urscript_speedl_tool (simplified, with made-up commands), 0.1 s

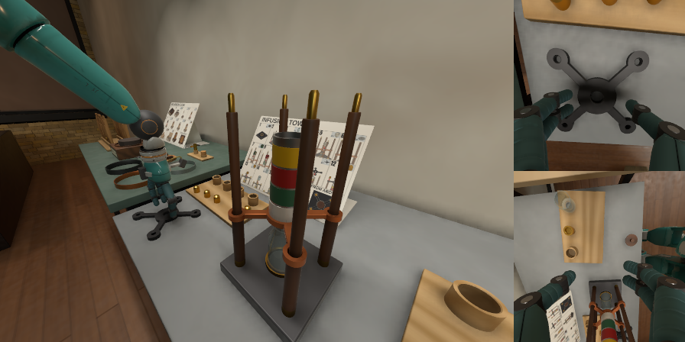R 271 9 52, 1 100 0, -71 1 -70, 68, tips 0 -43 145, 12 42 147, -12 42 146. L -270 294 429, -1 100 0, 74 1 -67, 76, tips 0 47 146, 12 -46 147, -12 -46 147. Base. Head 43 23. Camera 1073, 0 39 92, 100 0 0

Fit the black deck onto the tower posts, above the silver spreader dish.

right: speedl(in_tool([0.000, 0.000, 0.000, 0.00, 0.00, 0.00]), a=5)
right: rq_move(117)
right: set_thumb([0.000, 0.000, 0.000])
right: set_index([0.000, 0.000, 0.000])
right: set_middle([0.000, 0.000, 0.000])
left: speedl(in_tool([-0.007, -0.008, 0.054, 0.05, 0.06, -0.10]), a=5)
left: rq_move(101)
left: set_thumb([0.000, 0.000, 0.000])
left: set_index([0.000, 0.000, 0.000])
left: set_middle([0.000, 0.000, 0.000])
set_base([0.000, 0.000, 0.00])
set_head([0.00, 0.00])
